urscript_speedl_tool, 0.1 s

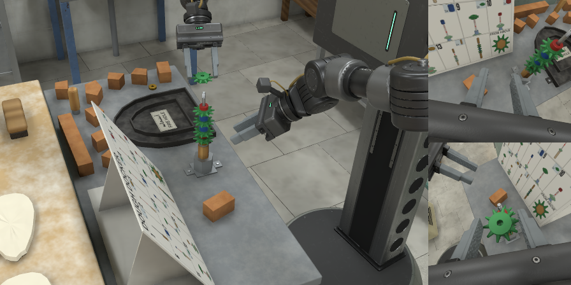R -16 716 1168, 10 64 -76, -99 0 -13, 52. L 68 772 1005, -75 64 15, 19 0 98, 34. Base. Camera 985, 1 62 78, 100 -2 0

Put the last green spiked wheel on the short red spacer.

speedl(in_tool([0.005, 0.005, 0.025, 0.00, 0.00, 0.00]), a=5) # right
rq_move(157) # right
speedl(in_tool([0.000, 0.000, 0.000, 0.00, 0.00, 0.00]), a=5) # left
rq_move(177) # left
set_base([0.000, 0.000, 0.00])
